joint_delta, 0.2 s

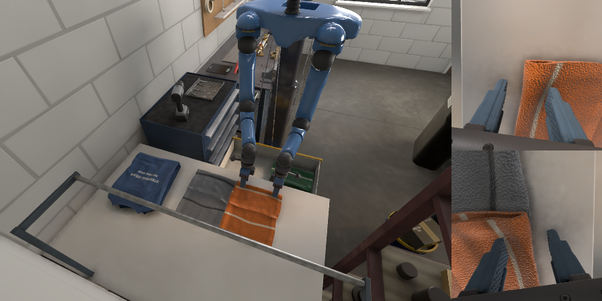R joints -27 36 55 -4 -80 -70, 627 42 850, 21 2 -98, -97 -13 -21, 51. L joints 0 20 81 -1 -90 -83, 604 223 850, 20 2 -98, 97 12 20, 49. Torso joints 707. Base. Camera 1305 305 1902, -59 -33 -74, -47 88 -2

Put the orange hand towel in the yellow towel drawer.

R501505477501518502500 L497499487495520502500 B500500500
